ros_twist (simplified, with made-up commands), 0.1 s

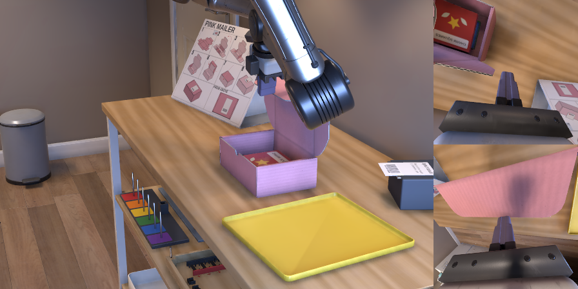R 258 43 232, 13 30 -94, 0 -95 -31, 0. L 352 262 194, -40 -8 -91, -16 99 -1, 0. Base. Camera -397 -1339 645, 34 88 -34, 93 -36 -1

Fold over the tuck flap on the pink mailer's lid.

right_twist: {linear: {x: 0.007, y: -0.103, z: 0.107}, angular: {x: 0.04, y: -0.12, z: -0.04}}
right_gripper: {position: 0.000}
left_twist: {linear: {x: 0.000, y: 0.000, z: 0.000}, angular: {x: 0.00, y: 0.00, z: 0.00}}
left_gripper: {position: 0.000}
cmd_vel: {linear: {x: 0.000, y: 0.000}, angular: {z: 0.00}}
